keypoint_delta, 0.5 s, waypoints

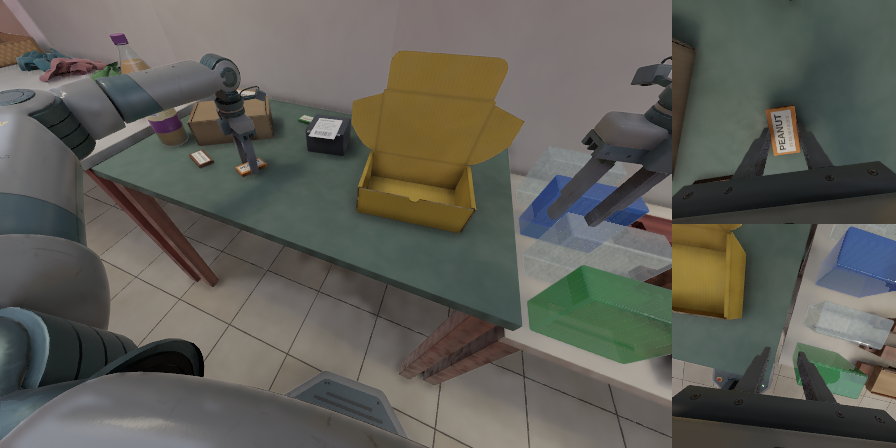R 426 309 287, 0 100 0, 96 0 -28, 49. L -275 450 633, 0 100 0, 65 0 -76, 48. Base. Head 17 49. Camera 464, 0 76 65, 100 0 0

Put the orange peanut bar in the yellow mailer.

L500484500496500504502500498 B500500500
